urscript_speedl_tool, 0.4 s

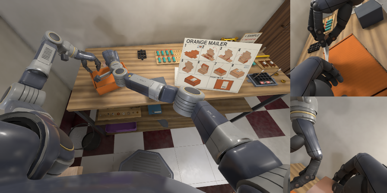R -222 448 543, -32 71 63, -32 -71 63, 0, tips 16 43 123, 22 52 125, 4 54 125, -12 49 121, -28 51 109. L -319 507 521, 4 100 -8, -88 0 -47, 26, tips 15 -26 124, 21 -67 125, 4 -68 125, -13 -68 122, -27 -70 109. Base. Head 9 57. Camera 629, 0 84 54, 100 0 0

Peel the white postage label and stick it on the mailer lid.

speedl(in_tool([0.000, -0.090, 0.015, 0.27, -0.02, -0.02]), a=5) # right
rq_move(255) # right
set_thumb([0.000, 0.000, 0.000]) # right
set_index([-0.001, -0.003, -0.002]) # right
set_middle([0.000, 0.000, 0.000]) # right
set_ring([0.000, 0.000, 0.000]) # right
set_little([0.000, 0.000, 0.000]) # right
speedl(in_tool([0.000, 0.000, 0.000, 0.00, 0.00, 0.00]), a=5) # left
rq_move(185) # left
set_thumb([0.000, 0.000, 0.000]) # left
set_index([0.000, 0.000, 0.000]) # left
set_middle([0.000, 0.000, 0.000]) # left
set_ring([0.000, 0.000, 0.000]) # left
set_little([0.000, 0.000, 0.000]) # left
set_base([0.000, 0.000, 0.000])
set_head([0.00, 0.00])
